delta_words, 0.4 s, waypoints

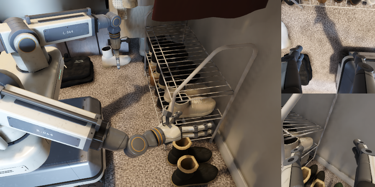R 184 591 413, 85 16 50, 52 -42 -75, 126, tips 0 -75 146, 12 74 147, -12 74 147. L -147 707 946, 0 100 0, 16 0 -99, 126, tips 0 75 145, 12 -74 147, -12 -74 147. Camera 1069, -1 73 68, 100 1 0

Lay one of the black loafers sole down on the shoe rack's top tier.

R right 1 down 74 L right 1 down 73 tipaway 0
